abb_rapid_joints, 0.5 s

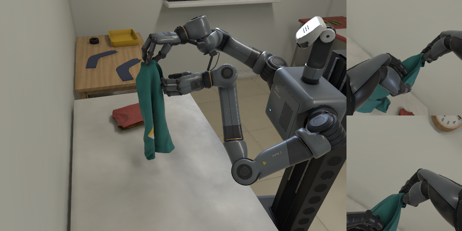R joints 94 62 -59 109 50 -66 64, 655 -45 1268, 55 13 -82, 80 19 57, 0, tips 15 37 124, 24 51 125, 6 51 124, -13 48 121. L joints 53 12 -38 117 -12 -94 132, 586 -52 1190, 70 -68 -24, -68 -73 7, 30, tips 17 -24 124, 26 -70 125, 6 -70 125, -15 -70 121. Torso joints 574. Base. Camera 657 858 1671, -8 -81 -58, -100 9 2
T_ROB_R: MoveAbsJ [93.8,62.0,-59.3,108.6,49.5,-65.5,63.8], vmax, fine, tool0;
T_ROB_R: g_MoveTo 0.0;
T_ROB_R: Set_thumb [15.0,36.9,124.2];
T_ROB_R: Set_index [23.8,51.1,125.1];
T_ROB_R: Set_middle [5.6,50.6,124.1];
T_ROB_R: Set_ring [-12.6,47.7,120.9];
T_ROB_L: MoveAbsJ [52.7,12.2,-38.4,117.4,-11.7,-93.6,132.3], vmax, fine, tool0;
T_ROB_L: g_MoveTo 29.6;
T_ROB_L: Set_thumb [16.5,-23.7,123.7];
T_ROB_L: Set_index [25.6,-69.6,124.5];
T_ROB_L: Set_middle [5.6,-69.9,124.9];
T_ROB_L: Set_ring [-14.7,-70.2,121.1];
Set_torso [574.3];
Set_base [0.0,0.0,0.0];

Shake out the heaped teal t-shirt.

T_ROB_R: MoveAbsJ [93.9,61.9,-59.3,108.5,49.6,-65.6,63.8], vmax, fine, tool0;
T_ROB_R: Set_thumb [19.0,60.5,114.8];
T_ROB_R: Set_index [22.7,35.6,118.6];
T_ROB_R: Set_middle [5.6,45.6,121.7];
T_ROB_R: Set_ring [-13.0,47.6,120.9];
T_ROB_L: MoveAbsJ [54.5,12.5,-39.9,114.0,-11.0,-91.8,134.9], vmax, fine, tool0;
T_ROB_L: g_MoveTo 29.4;
T_ROB_L: Set_thumb [16.6,-23.4,123.8];
T_ROB_L: Set_index [25.2,-69.2,124.8];
T_ROB_L: Set_middle [5.6,-70.1,125.0];
T_ROB_L: Set_ring [-15.2,-70.9,121.2];
